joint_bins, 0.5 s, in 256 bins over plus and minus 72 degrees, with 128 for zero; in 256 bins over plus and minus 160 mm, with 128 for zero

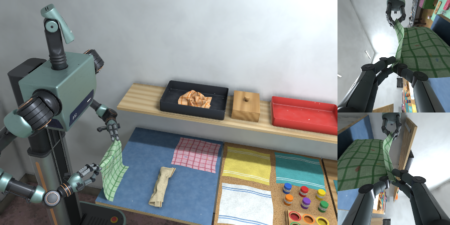R joints -55 23 117 132 -56 -133, 220 -116 969, 50 87 5, -9 0 100, 0, tips 0 -7 146, 12 4 148, -12 1 146. L joints -55 20 118 127 -57 -131, 220 103 968, 50 -87 5, 9 0 -100, 0, tips 0 5 146, 12 -4 147, -12 -2 147. Torso joints 781. Base. Camera 754 -1015 1975, -18 80 -56, 97 23 2

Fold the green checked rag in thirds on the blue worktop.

121 126 124 129 124 121 0 128 128 128 128 128 128 128 128 128 121 125 123 129 123 120 0 128 128 128 128 128 128 128 128 128 128 128 128 128
